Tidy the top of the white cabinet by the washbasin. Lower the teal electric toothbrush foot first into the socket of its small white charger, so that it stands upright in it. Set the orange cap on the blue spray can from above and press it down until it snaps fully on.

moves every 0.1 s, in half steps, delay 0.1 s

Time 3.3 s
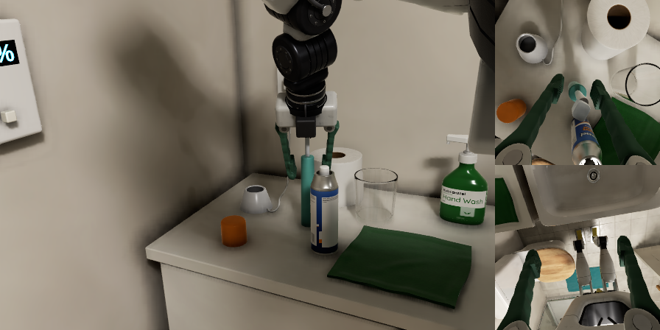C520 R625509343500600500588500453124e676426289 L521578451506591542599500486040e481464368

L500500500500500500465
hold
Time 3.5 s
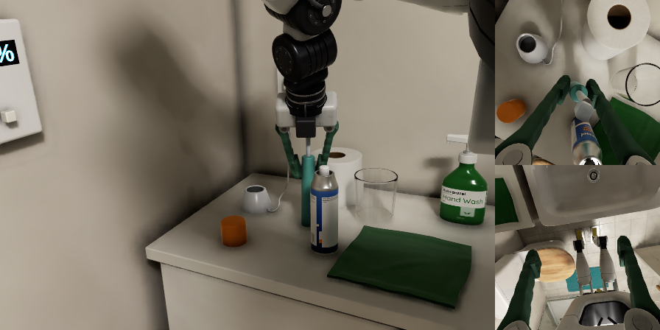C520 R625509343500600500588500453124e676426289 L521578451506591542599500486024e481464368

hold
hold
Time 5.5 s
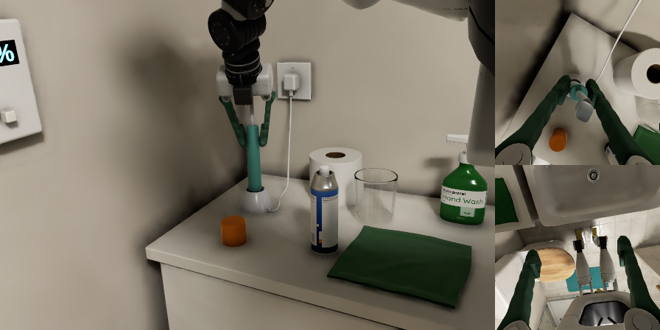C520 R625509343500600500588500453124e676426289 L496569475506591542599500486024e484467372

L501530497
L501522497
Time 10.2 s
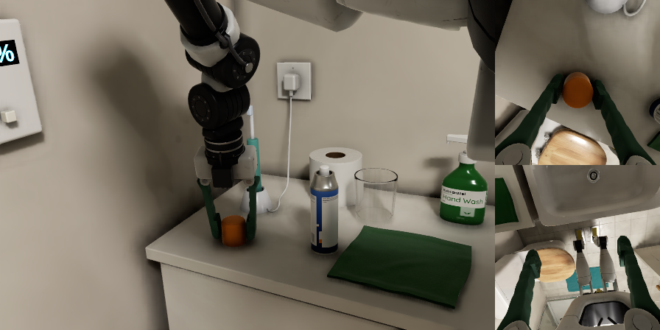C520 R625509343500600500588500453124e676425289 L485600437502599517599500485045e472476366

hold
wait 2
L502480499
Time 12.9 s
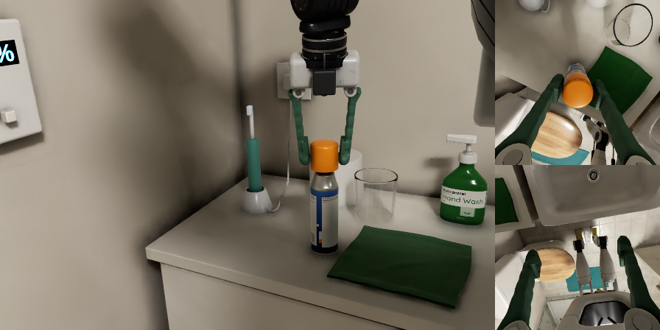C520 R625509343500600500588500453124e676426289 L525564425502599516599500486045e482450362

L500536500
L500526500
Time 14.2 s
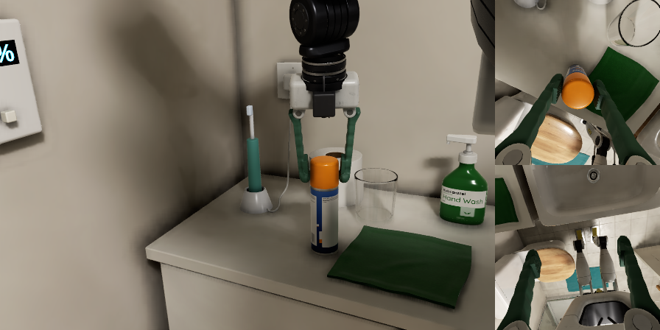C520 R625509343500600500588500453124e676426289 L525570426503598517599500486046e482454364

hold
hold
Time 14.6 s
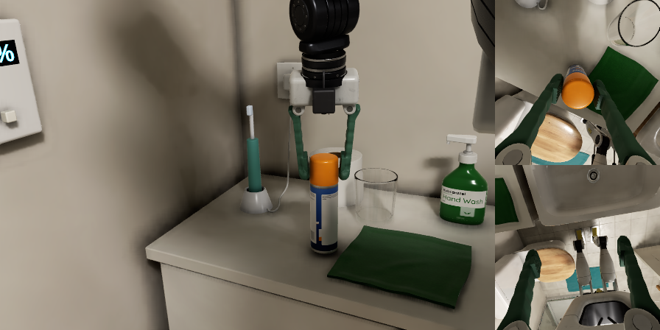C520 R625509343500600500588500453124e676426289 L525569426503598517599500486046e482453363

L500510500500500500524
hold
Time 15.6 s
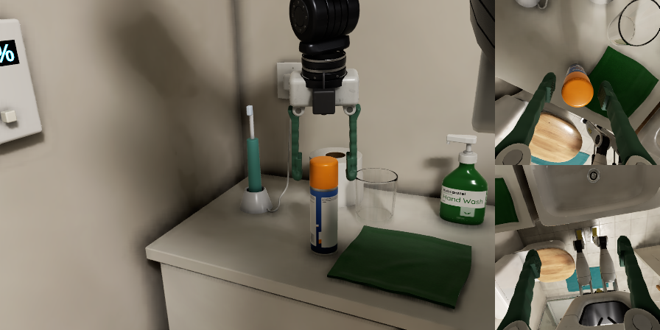C520 R625509343500600500588500453124e676426289 L525568425503598517599500486070e482453363

L497424486498500501513
L497416486
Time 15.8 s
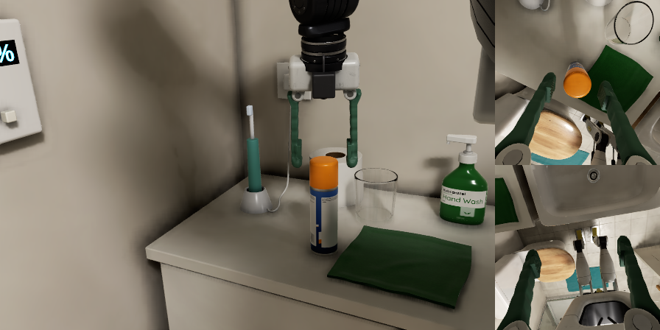C520 R625509343500600500588500453124e676426289 L525561424503598517599500486070e481450361

L497418486500500500520
L499434489
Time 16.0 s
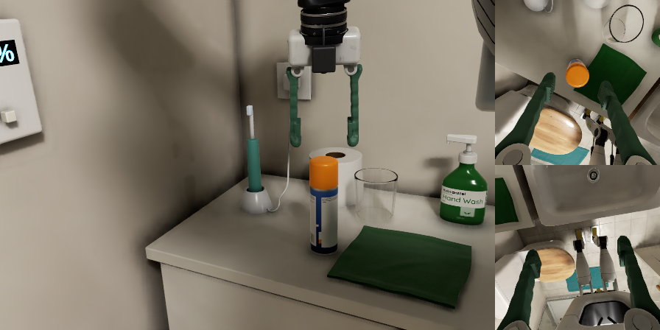C520 R625509343500600500588500453124e676426289 L525552422503598517599500486076e480446357

L498454492
L498476496
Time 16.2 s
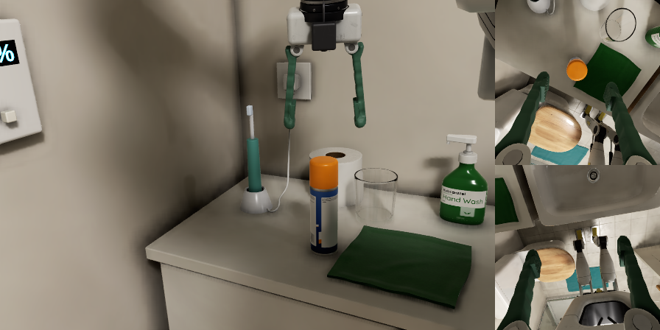C520 R625509343500600500588500453124e676426289 L525545421503598518599499486090e479443353

hold
hold
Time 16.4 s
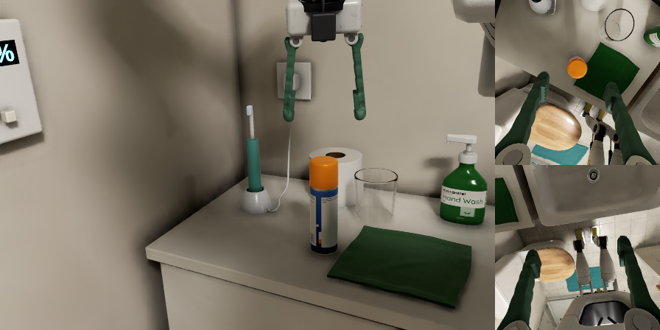C520 R625509343500600500588500453124e676426289 L524543421503598518599499486090e479442352

hold
hold
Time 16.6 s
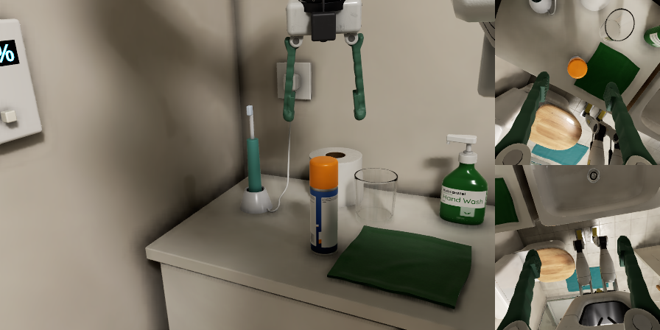C520 R625509343500600500588500453124e676426289 L524543421503598517599500486090e479442352

hold
hold
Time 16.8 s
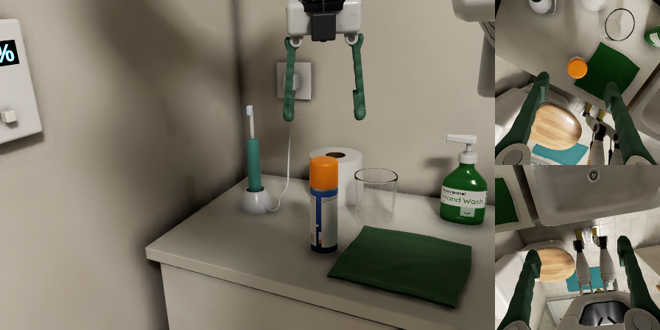C520 R625509343500600500588500453124e676426289 L524543421503598517599500486090e479442352

hold
hold
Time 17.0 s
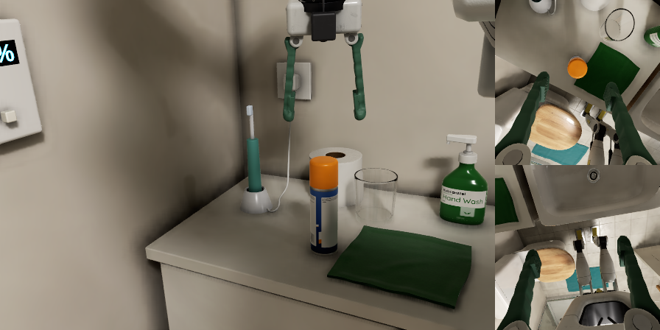C520 R625509343500600500588500453124e676426289 L524543421503598517599500486090e479442352

hold
hold
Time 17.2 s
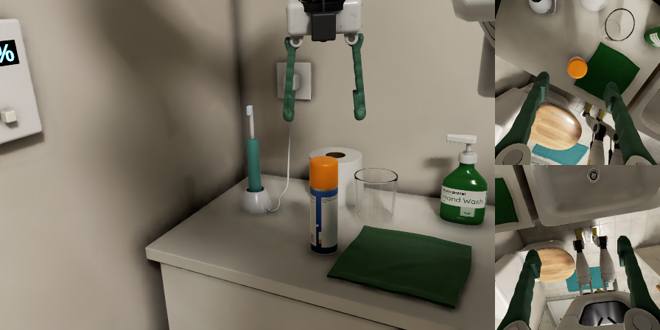C520 R625509343500600500588500453124e676426289 L524543421503598517599500486090e479442352

done
